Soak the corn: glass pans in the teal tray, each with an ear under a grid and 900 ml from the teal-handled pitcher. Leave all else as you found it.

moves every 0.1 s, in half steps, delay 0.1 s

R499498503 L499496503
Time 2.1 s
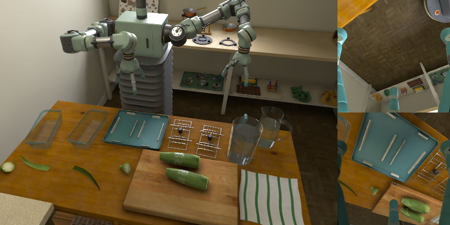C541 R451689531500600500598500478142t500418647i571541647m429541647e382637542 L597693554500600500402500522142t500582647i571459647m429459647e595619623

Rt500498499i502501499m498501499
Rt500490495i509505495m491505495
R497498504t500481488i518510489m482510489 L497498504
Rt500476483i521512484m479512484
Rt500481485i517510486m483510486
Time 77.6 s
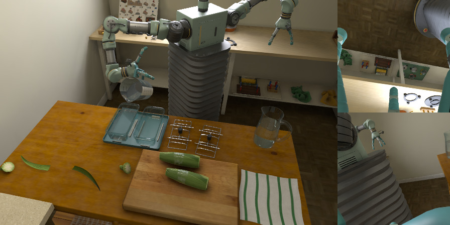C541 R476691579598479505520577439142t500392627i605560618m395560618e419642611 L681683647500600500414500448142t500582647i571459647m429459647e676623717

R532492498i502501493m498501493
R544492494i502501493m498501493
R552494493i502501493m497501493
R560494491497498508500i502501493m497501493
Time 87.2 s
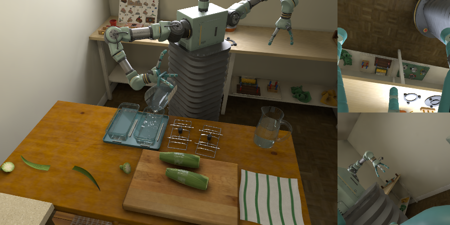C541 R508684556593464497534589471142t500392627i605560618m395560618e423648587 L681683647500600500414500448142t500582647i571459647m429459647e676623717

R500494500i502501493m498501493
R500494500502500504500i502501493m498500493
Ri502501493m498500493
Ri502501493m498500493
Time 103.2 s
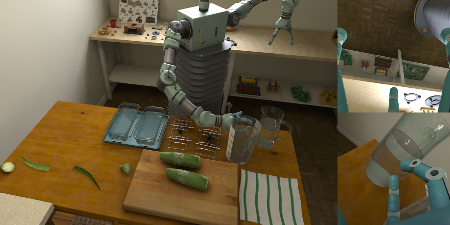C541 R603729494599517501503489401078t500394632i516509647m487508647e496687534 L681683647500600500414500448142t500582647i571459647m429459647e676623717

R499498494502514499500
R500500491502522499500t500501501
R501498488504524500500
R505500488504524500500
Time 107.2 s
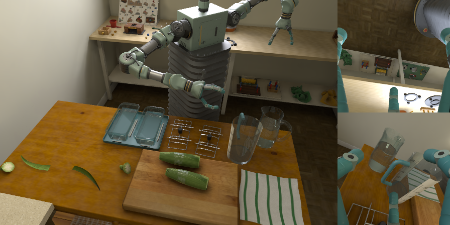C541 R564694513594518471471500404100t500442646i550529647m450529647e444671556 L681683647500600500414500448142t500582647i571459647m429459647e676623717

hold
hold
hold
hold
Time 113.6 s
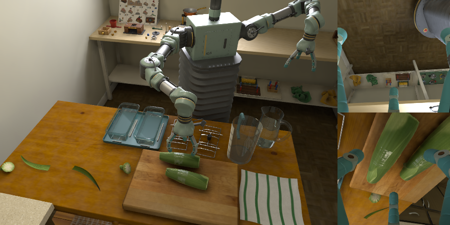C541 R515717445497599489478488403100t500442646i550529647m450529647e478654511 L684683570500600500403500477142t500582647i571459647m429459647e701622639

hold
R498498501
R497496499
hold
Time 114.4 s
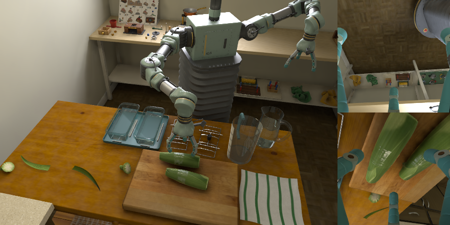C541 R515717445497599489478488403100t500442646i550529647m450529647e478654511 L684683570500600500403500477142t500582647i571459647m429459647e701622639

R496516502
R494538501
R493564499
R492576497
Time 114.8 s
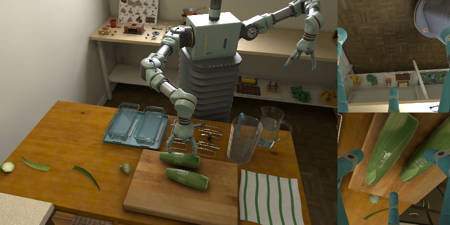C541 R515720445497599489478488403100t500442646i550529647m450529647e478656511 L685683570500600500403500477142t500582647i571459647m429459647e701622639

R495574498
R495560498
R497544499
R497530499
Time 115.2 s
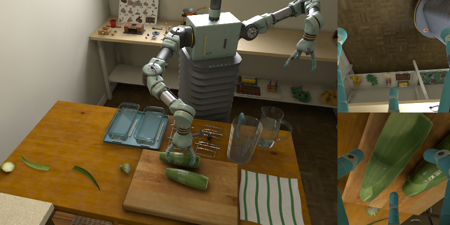C541 R514734444497599489478489403100t500442646i550529647m450529647e480664511 L684683570500600500403500477142t500582647i571459647m429459647e701622639

R498518501500500500500
hold
hold
hold
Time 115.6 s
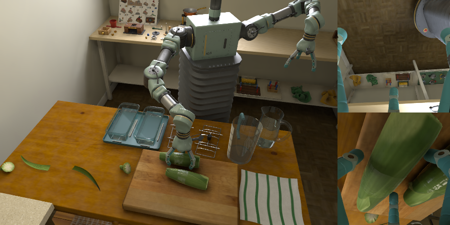C541 R514738443497599489478489403100t500442646i550529647m450529647e481667510 L684683570500600500403500477142t500582647i571459647m429459647e701622639

hold
hold
hold
R497496504
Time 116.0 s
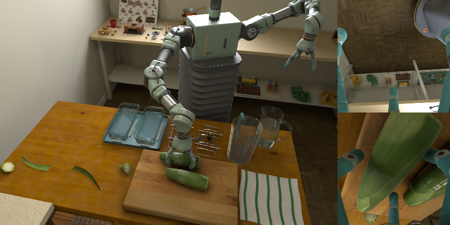C541 R514738443497599489478489403100t500442646i550529647m450529647e481667510 L684683570500600500403500477142t500582647i571459647m429459647e701622639

hold
hold
hold
Rt500509500i493496500m507496500
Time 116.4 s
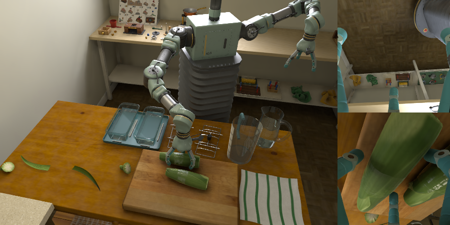C541 R514738443497599489478488403100t500442646i550529647m450529647e481667510 L684683570500600500403500477142t500582647i571459647m429459647e701622639

Rt500512500i490494500m510494500
Rt500511500i490494500m510494500
Rt500506500i496498500m504498500
Rt500498500i501500500m504498500
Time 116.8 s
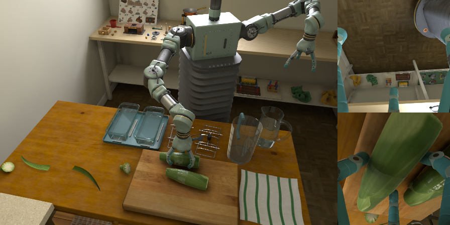C541 R514738443497599489478489403082t500451647i543525647m458524647e481666510 L684683570500600500403500477142t500582647i571459647m429459647e701622639

Rt500510498i486491497m514492497
Rt500522495i471482491m527483491
Rt500532491i463477485m535478485
Rt500527494i478482492m522482492
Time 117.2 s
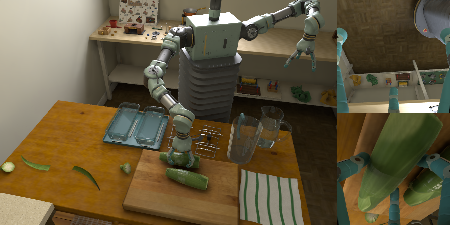C541 R514738443497599489478489403070t500452646i534523645m467522645e481667511 L684683570500600500403500477142t500582647i571459647m429459647e701622639

Rt500521496i498488499m506485498
Rt500514498i511491502m492488501
Rt500510499i514493502m488490501
Rt500508499i514496502m488494501
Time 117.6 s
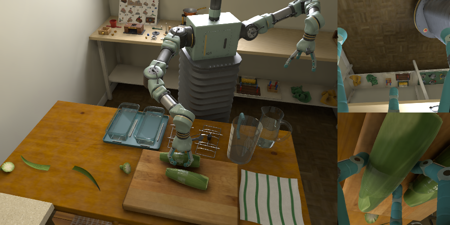C541 R514738443497599489478488403061t500451646i525521644m475522645e481667511 L684683570500600500403500477142t500582647i571459647m429459647e701622639

Rt500507499i511498501m488497501
Rt500506500i508499501m492499501
Rt500511499i503495500m497495500
Rt500515498i495490498m505490498
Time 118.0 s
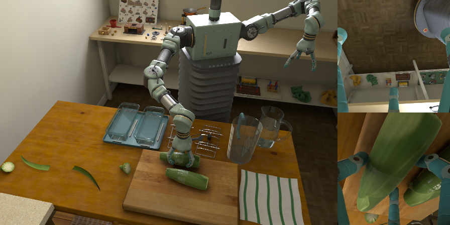C541 R514738443497599489478488403074t500450646i537522646m463522646e481667511 L684683570500600500403500477142t500582647i571459647m429459647e701622639

Rt500519497i487486496m512486496
R499488503i488486496
R498470505500496500500t500516497i491488497m509487497
R492446511502488499500t500515498i494489498m507489498
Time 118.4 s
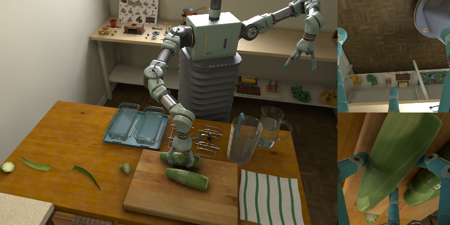C541 R514738443497599489478489403072t500451647i536521646m464521646e481666510 L684683570500600500403500477142t500582647i571459647m429459647e701622639

R485426519502476499500t500514498i495490498m505490498
R467420534502468499500i496490498m504490498e451460517
R450430553502460499500e428462531
R434452570504458500500
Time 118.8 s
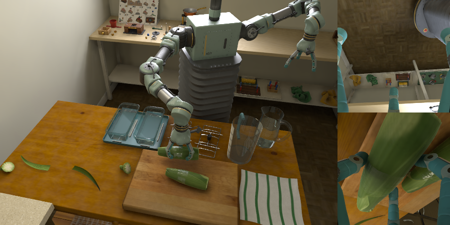C541 R512727446499599489491489401072t500450646i536520646m464520646e475661512 L684683570500600500403500477142t500582647i571459647m429459647e701622639

R425470579504456500500
R422482582504458500500t500516498i495490498m505489498
R420486583504458500500
R423488584504458500500
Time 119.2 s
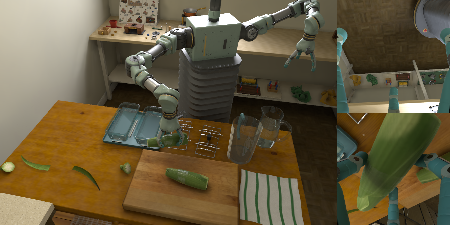C541 R499721459501600491518491402073t500450646i536520646m464520646e457657522 L684683570500600500403500477142t500582647i571459647m429459647e701623639

R423488584504456500500i496489498
R423488584505456502500
R423488584505458502500
R423488584504458503500
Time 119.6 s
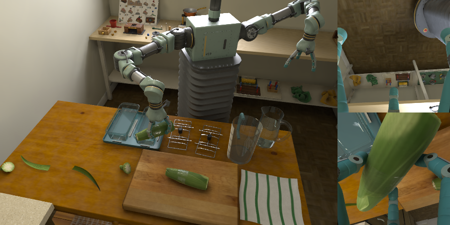C541 R484720474503600494544493411073t500450647i537520646m464520646e442658536 L684683570500600500403500477142t500582647i571459647m429459647e701623639

R423488584504458503500
R423488584504456503500i495489498m505489498
R423488584504456503500
R423488584504456503500
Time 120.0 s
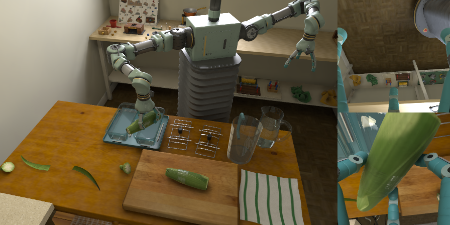C541 R470718490503600496567495426073t500449647i537520646m464520646e432657552 L684683570500600500403500477142t500582647i571459647m429459647e701623638

R423488584504458503500
R425488583504458503500
R423488584504458503500
R427492582502458504500
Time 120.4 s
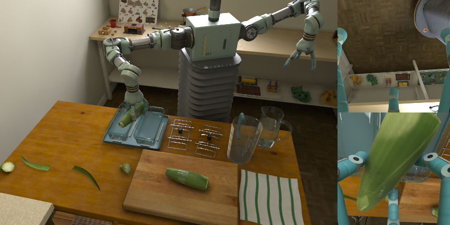C541 R456717505502600499585497447073t500449647i537520646m464520646e424656570 L684683570500600500403500477142t500582647i571459647m429459647e701623638

R432502575502458504500
R444512563502462504500e490504567 Le500498496
R460518546501470502500
R477516527501480502500
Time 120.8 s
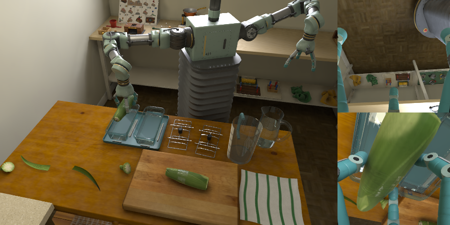C541 R443718519501600500596499471073t500449647i537520646m464520646e421655586 L684683570500600500403500477142t500582647i571459647m429459647e701623638

hold
hold
hold
hold
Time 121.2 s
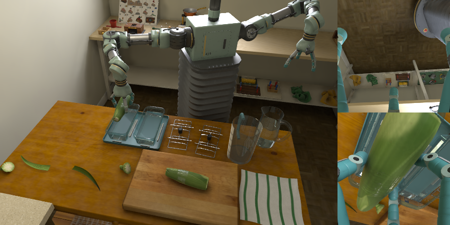C541 R440721522500600500598500480073t500449647i537520646m464520646e421656589 L684683570500600500403500477142t500582647i571459647m429459647e701622638

hold
hold
hold
hold
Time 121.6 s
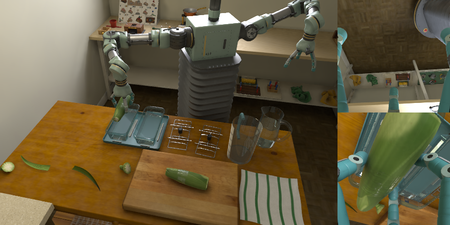C541 R440720522500600500598500480073t500449647i537520646m464520646e421656589 L684683570500600500403500477142t500582647i571459647m429459647e701623638

hold
R504514503
R504534503
R504552503
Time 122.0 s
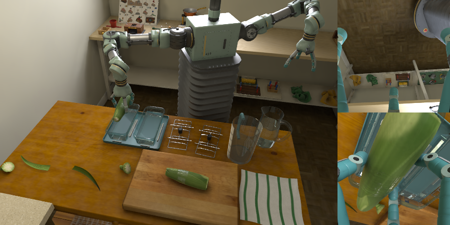C541 R440721522500600500598500480073t500449647i537520646m464520646e421656589 L684683570500600500403500477142t500582647i571459647m429459647e701623638

R501558502
R499554503
R500542504
R502526504
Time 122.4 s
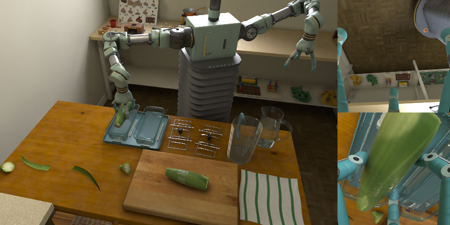C541 R440732522500600501598500480073t500449647i537520646m464520646e421656587 L684683570500600500403500477142t500582647i571459647m429459647e701623638

R502514504
R501508502
R501506502
R501506502
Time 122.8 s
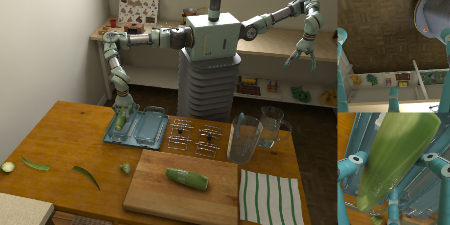C541 R440737522500600500598500480073t500449647i537520646m464520646e421657586 L684683570500600500403500477142t500582647i571459647m429459647e701623638

R501506502
R501508502
R502508504
R502508504
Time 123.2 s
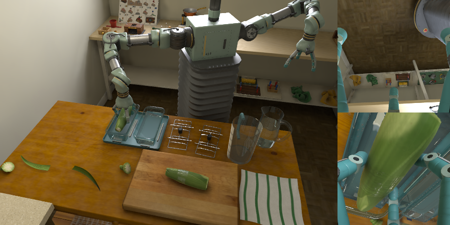C541 R440739522500600500598500480073t500449647i537520646m464520646e421657585 L684683570500600500403500477142t500582647i571459647m429459647e701623638

R502508504
R501508502
R501508502t500520497i484492496m516492496
R499508503
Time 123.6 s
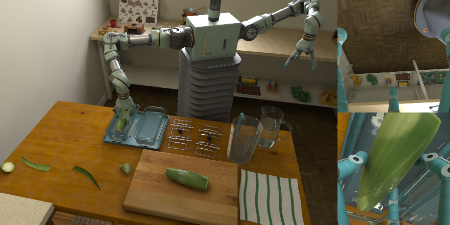C541 R440741522500600500598500480073t500449647i537520646m464520646e421657585 L684683570500600500403500477142t500582647i571459647m429459647e701623638

R499508503
R501508502i490492497m511489496
R501508502t500515498i496494499m506491498
R501506502t500512499i499495500m502493500
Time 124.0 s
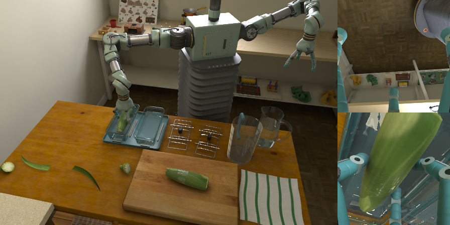C541 R440743522500600500598500480065t500451647i529521645m470523645e421657584 L684683570500600500403500477142t500582647i571459647m429459647e701623638

R499502503t500510499i501497500m500495500
Rt500509499i503497500m499495500
Rt500508499i504498500m498496500
Rm498496500
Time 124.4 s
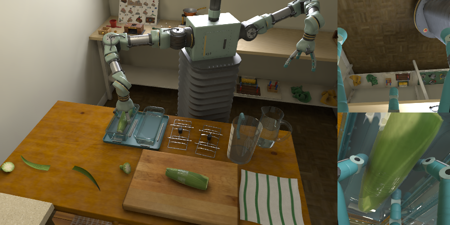C541 R440744522500600500598500480067t500451647i530522646m469523646e421657583 L684683570500600500403500477142t500582647i571459647m429459647e701623638

R501500502t500507500i504498501m498497501
Rt500505500i505499501m496498501
R501498502t500502500i508501501m493500500
Rt500500499i509501500m491501500
